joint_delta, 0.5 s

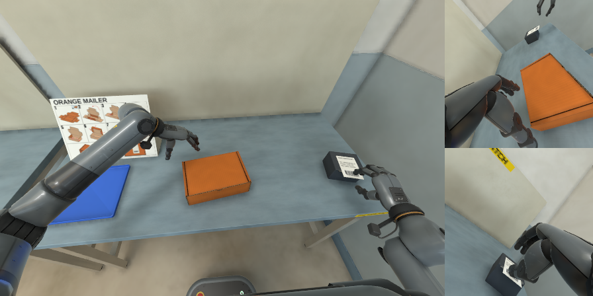R joints -49 32 18 121 -18 2 58, 393 -496 1009, 66 -13 -74, 73 -10 67, 34, tips 17 22 124, 26 72 125, 6 72 125, -15 72 121. L joints 34 49 -32 109 74 -70 -20, 565 120 1015, 1 -1 -100, -40 92 -1, 96, tips 17 13 122, 29 -106 123, 6 -107 125, -18 -107 121. Torso joints 741. Base. Camera 130 -6 1495, 68 -5 -73, -7 -100 0

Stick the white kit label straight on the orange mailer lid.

R626308566323494711379501t500500500i500501500m500501500r500500500 L501500500500500500500500t500500500i500500500m500500500r500501500 B500500500
